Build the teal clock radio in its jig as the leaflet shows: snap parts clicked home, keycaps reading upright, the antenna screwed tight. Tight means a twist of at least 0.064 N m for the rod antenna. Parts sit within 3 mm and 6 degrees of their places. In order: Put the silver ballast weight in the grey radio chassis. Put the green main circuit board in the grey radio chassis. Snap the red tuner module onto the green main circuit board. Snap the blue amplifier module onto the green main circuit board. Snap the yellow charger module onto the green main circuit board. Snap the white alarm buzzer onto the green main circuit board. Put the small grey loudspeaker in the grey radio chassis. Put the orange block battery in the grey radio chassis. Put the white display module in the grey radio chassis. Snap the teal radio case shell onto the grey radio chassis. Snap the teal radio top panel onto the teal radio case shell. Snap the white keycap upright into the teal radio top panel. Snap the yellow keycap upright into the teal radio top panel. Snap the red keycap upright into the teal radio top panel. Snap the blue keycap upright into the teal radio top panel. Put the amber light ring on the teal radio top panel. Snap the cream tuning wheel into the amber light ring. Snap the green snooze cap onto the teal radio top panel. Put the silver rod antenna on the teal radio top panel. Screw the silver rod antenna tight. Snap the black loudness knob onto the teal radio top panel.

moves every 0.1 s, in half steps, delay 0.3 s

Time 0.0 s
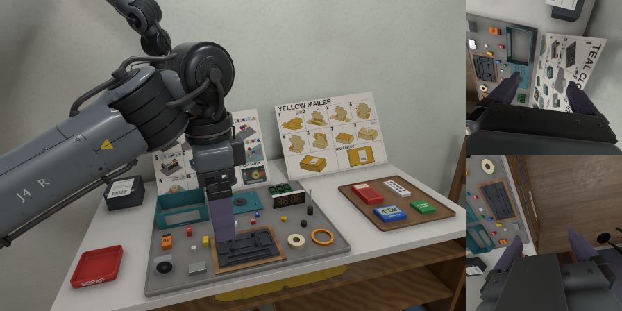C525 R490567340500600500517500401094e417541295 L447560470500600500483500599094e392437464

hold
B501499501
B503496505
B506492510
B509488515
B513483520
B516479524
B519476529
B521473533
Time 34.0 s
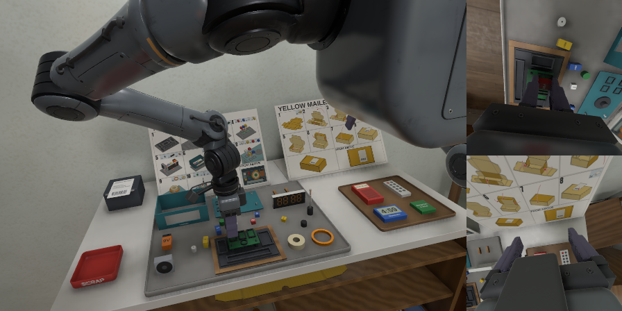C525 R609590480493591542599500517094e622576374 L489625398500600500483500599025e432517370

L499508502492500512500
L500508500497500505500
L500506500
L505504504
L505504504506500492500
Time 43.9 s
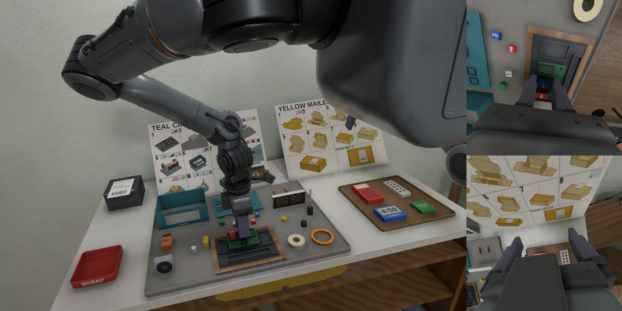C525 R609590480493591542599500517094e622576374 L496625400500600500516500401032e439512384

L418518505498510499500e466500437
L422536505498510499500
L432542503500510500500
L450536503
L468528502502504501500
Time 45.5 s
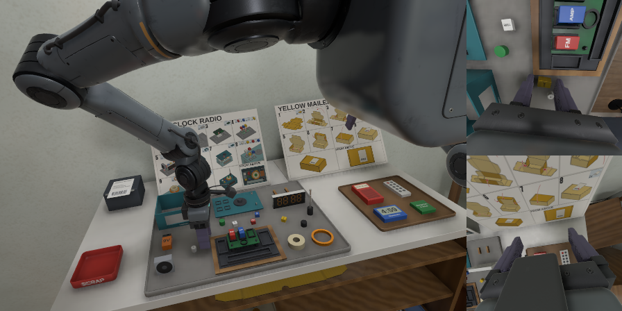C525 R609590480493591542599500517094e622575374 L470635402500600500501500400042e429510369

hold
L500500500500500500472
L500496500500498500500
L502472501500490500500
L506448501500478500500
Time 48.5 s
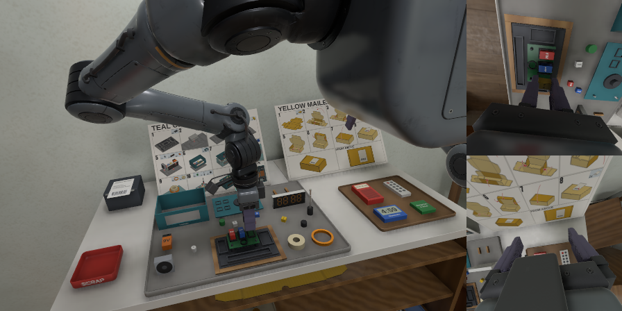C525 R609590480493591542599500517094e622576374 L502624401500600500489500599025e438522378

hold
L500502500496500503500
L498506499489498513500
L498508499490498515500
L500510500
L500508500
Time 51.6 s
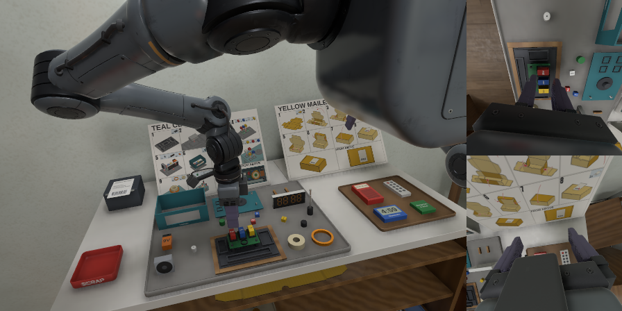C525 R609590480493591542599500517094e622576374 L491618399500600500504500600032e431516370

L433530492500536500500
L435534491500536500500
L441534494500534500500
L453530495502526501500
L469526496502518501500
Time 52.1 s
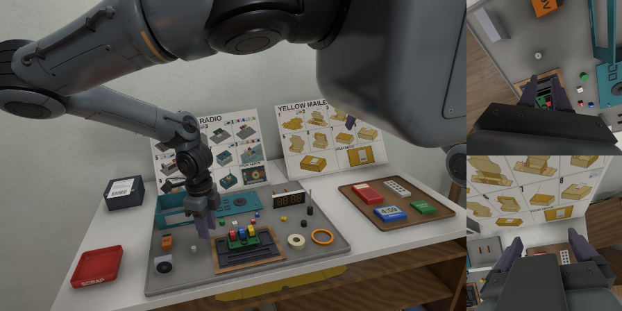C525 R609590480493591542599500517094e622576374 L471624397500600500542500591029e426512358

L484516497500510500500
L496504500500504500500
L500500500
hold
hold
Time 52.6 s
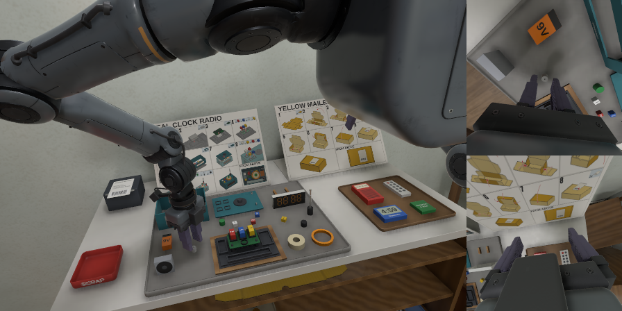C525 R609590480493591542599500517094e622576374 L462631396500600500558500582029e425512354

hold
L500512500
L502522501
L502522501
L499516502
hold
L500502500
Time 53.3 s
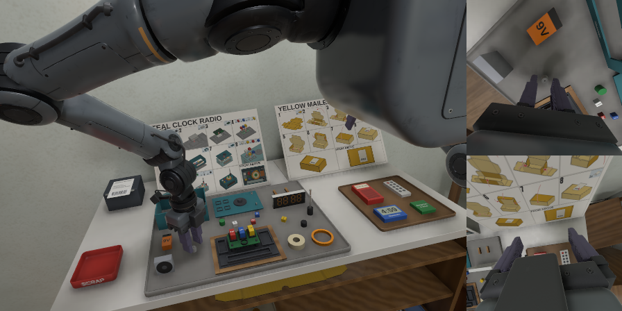C525 R609590480493591542599500517094e622576374 L462633396500600500558500582029e425513355

L500500500500500500471
hold
hold
hold
hold
hold
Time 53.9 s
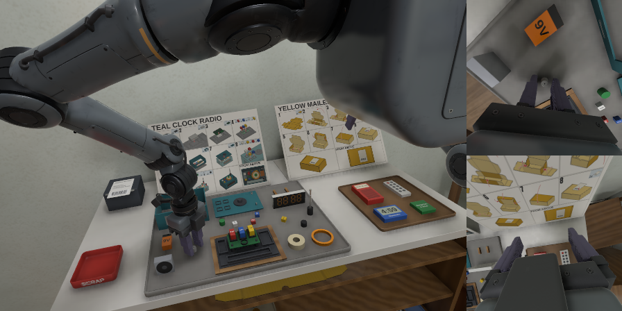C525 R609590480493591542599500517094e622576374 L462635396500600500558500582029e426514356

L500496500
L505472498500504500500
L514446498500508500500
L530442497500520500500
L549452495500532500500e500484513
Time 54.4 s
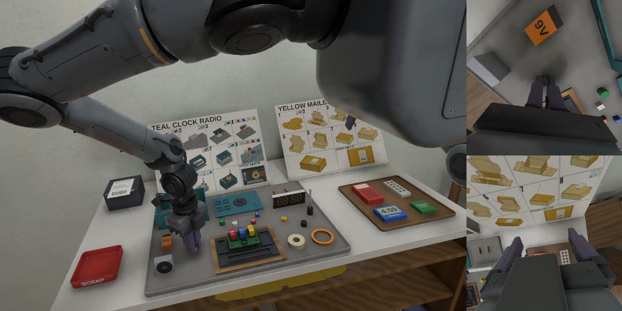C525 R609590480493591542599500517094e622576374 L462634396500600500558500581013e426514355

L559462493500538500500
L559472493500538500500
L559480493498538499500
L559484493498538499500
L558490494500538500500
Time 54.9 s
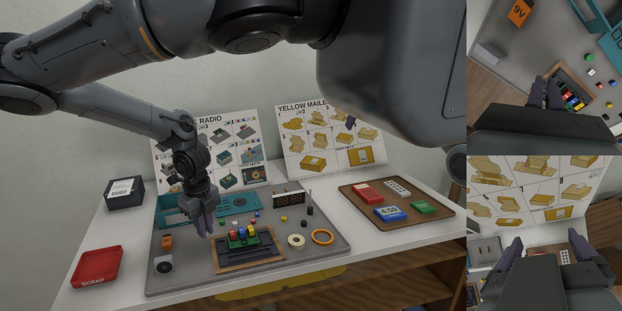C525 R609590480493591542599500517094e622576374 L474621395500600501577499564013e425509356

L556498494500536500500
L557508492500536500500
L553518492500534500500
L538530494500524500500
L521536497500514500500
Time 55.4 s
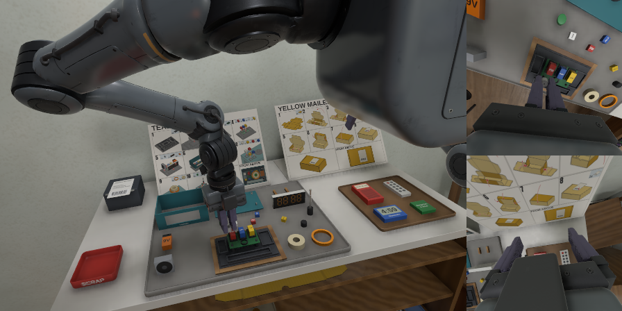C525 R609590480493591542599500517094e622576374 L489618393500600500594500533013e429512366

L508524497e511508514
L502508501e504500506
hold
hold
hold
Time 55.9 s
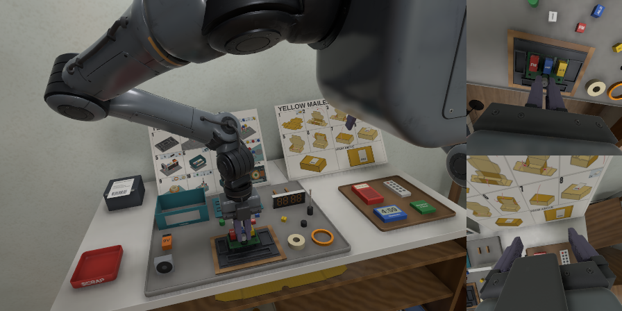C525 R609590480493591542599500517094e622576374 L497625392500600500599500517013e434518374

L500504500
L500510500
L502512501
L501510503
L499510502500502500500
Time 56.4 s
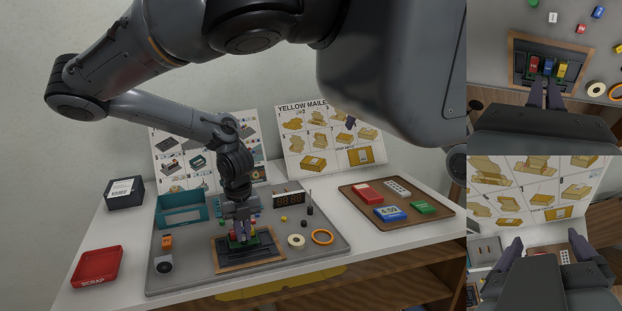C525 R609590480493591542599500517094e622576374 L497626392500600500599500517013e434518374

L500512500
L501512498500500500500
L501512498
hold
hold
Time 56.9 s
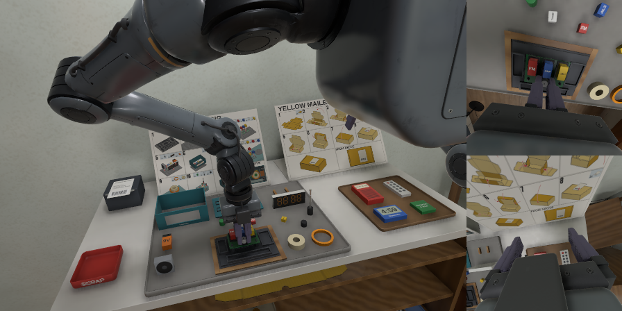C525 R609590480493591542599500517094e622576374 L497628392500600500599500516013e435520374

L501506498
L501504498500500500510
L501504498500500500507
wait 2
L499494502500500500540
L497468501
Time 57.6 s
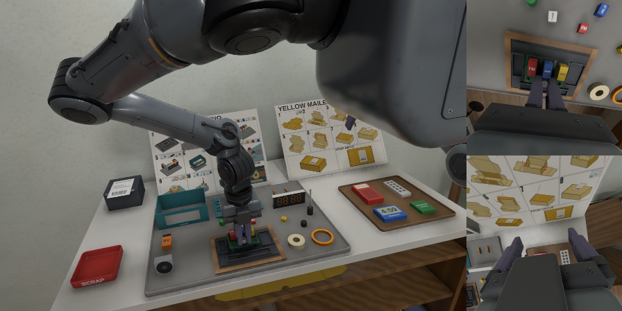C525 R609590480493591542599500517094e622576374 L497629392500600500599500517015e435520374

L489446499
L453456491
L414478481
L395494474
L392500475
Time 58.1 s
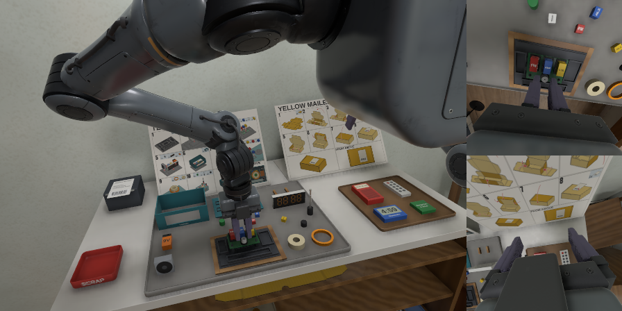C525 R609590480493591542599500517094e622576374 L496623392500600500599500516020e433517373

L393504478
L393506478500502500500
L396508477
L404510478
L425512482
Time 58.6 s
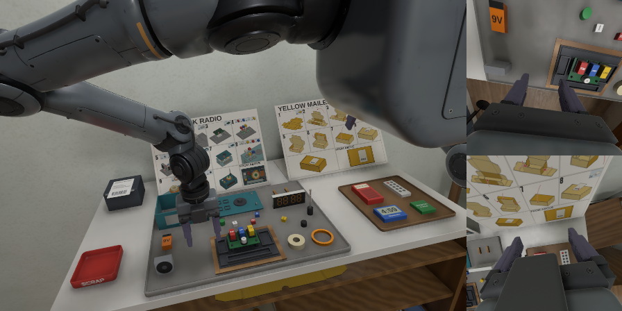C525 R609590480493591542599500517094e622576374 L469620386500600500599500516061e422507348

L448512488
L476508495
L492502498
hold
hold
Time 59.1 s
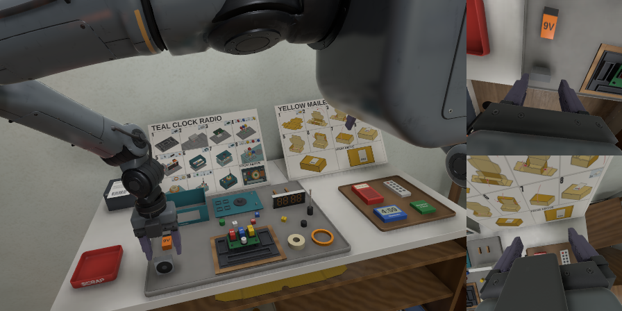C525 R609590480493591542599500517094e622576374 L446623381500600500599500516061e421502333

L501520503500498500500
L500538504500496500500
L501536503
L500524500500498500460e501506521
L499514497500500500460
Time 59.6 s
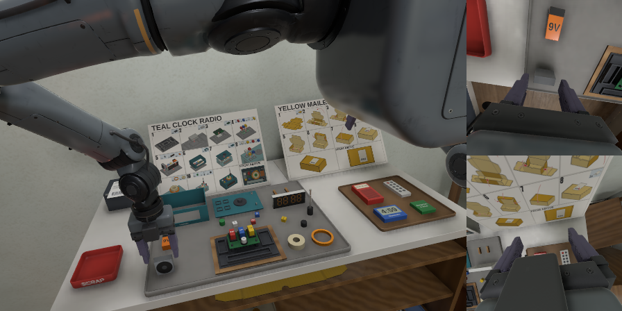C525 R609590480493591542599500517094e622576374 L445626381500600500599500517061e421502334

L499504502502500501460
hold
hold
L500500500500500500460
L500500500500500500490
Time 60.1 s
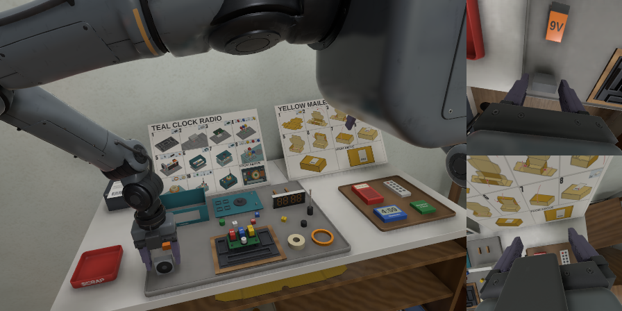C525 R609590480493591542599500517094e622576374 L445631381500600500598500518055e421504338

L500500500500500500490
L500496500500500500490
L504476502500504500500
L511456505500514500500
L530456512498538499500
L551468518498564499500
L562482523500576500500
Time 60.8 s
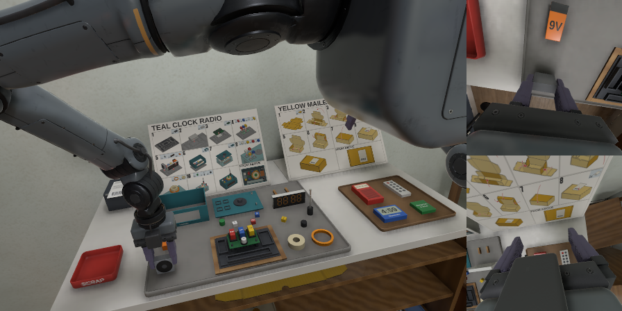C525 R609590480493591542599500517094e622576374 L446629381500600500599500517043e421504337

L562490523500576500500
L560496522500574500500
L560500522500574500500e510512558
L561504520500576500500e514512564
L560506522500576500500
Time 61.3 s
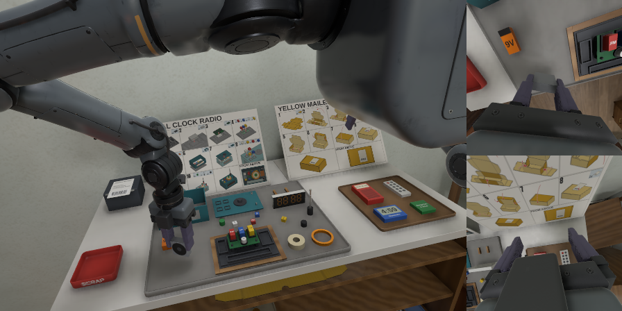C525 R609590480493591542599500517094e622576374 L459621386500600500592500461043e421504342

L559508521498572499500
L552508521500566500500
L541512515500552500500
L529512509500534500500
L515508505501518498500
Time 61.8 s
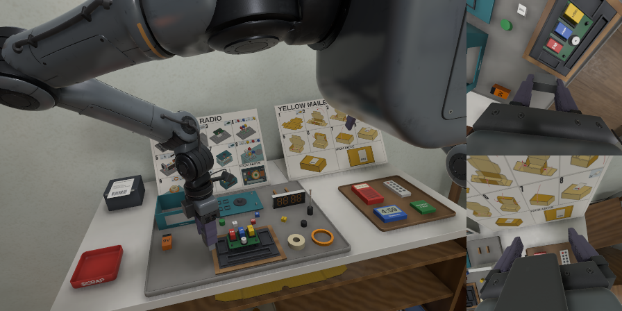C525 R609590480493591542599500517094e622576374 L475622392500600500544500410043e425508359

hold
hold
hold
L500504500
L500510500
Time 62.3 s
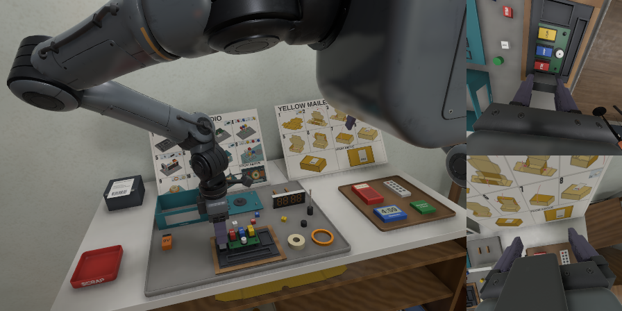C525 R609590480493591542599500517094e622576374 L482625395500600500516500401043e428511366

L500518500
L500522500499500502500
L500516500
L500506500500500500500
hold
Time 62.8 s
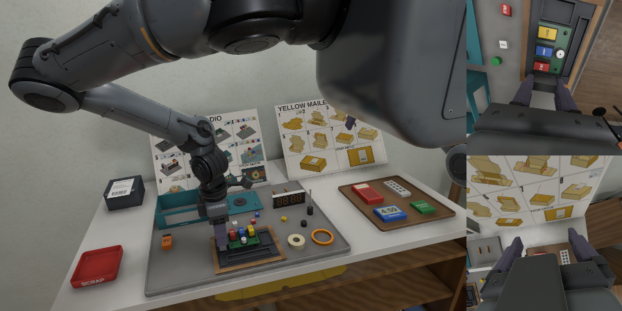C525 R609590480493591542599500517094e622576374 L482626395500600500516500401043e429512366

hold
L500500500
hold
hold
hold
L500500500500500500510
L500500500500500500507
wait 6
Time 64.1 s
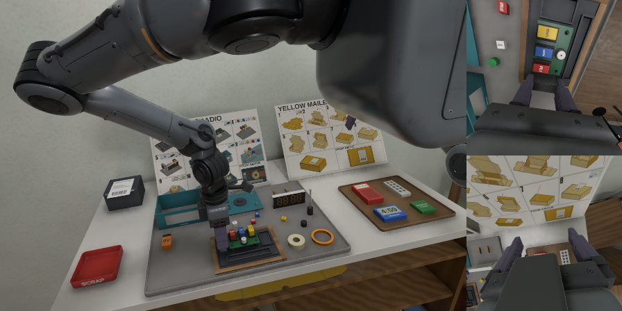C525 R609590480493591542599500517094e622576374 L482629394500600500517500401043e429513367

L500490500500500500514
L500466500
L489446504
L464440510
L439454517
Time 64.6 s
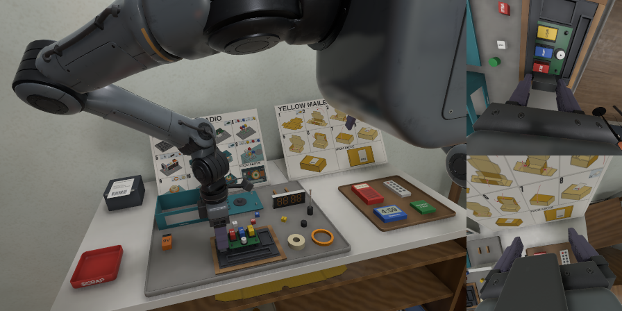C525 R609590480493591542599500517094e622576374 L482627394500600500516500401050e429513367

L418486523
L407516527
L405532528
L406538524
L414542523
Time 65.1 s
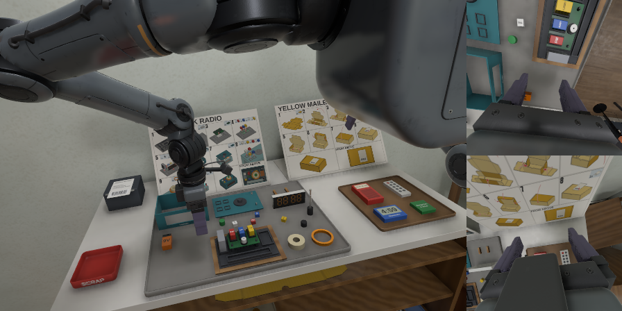C525 R609590480493591542599500517094e622576374 L467617398500600500517500401064e424505357

L426542520e505506513
L446536516
L466526510
hold
L498502499
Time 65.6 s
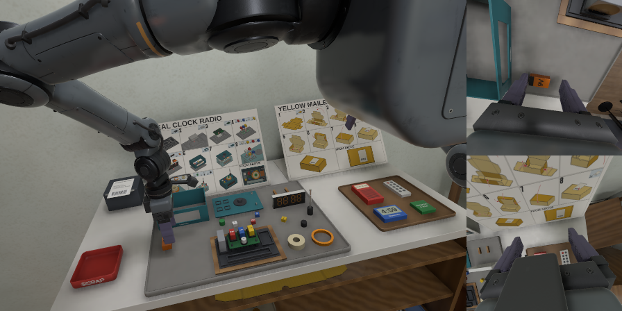C525 R609590480493591542599500517094e622576374 L444628405500600499516499401064e424506355

hold
hold
L501514503
L501526503
L502524501
L501516498
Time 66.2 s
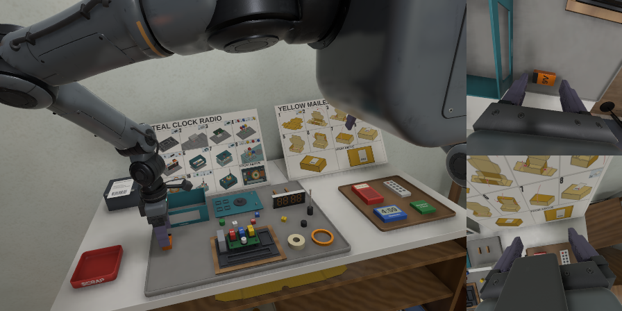C525 R609590480493591542599500517094e622575374 L441630405500600500516500401064e424507357

L500508500
hold
hold
L500500500500500500460
L500500500500500500460
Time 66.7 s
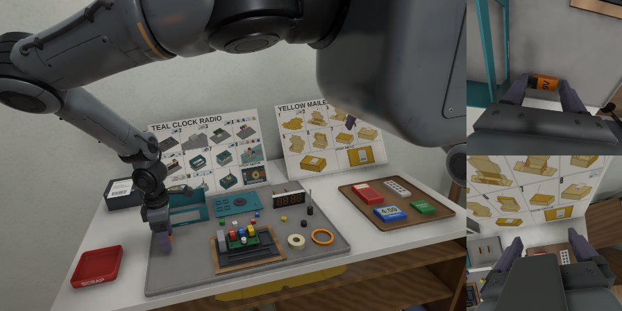C525 R609590480493591542599500517094e622575374 L441635406500600500517500401064e426509359

L500500500500500500460
hold
L501500498500500500460
L500500500500500500460
L500496500500500500490
L504472500500500500490
L512448499500500500490
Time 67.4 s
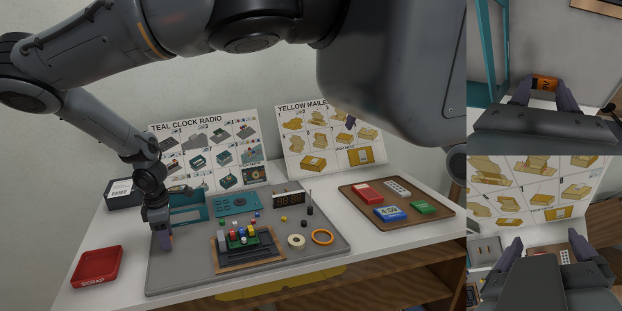C525 R609590480493591542599500517094e622575374 L441635406500600500517500401047e426509359

L537434498
L567432494
L586442492
L593452491
L597460491
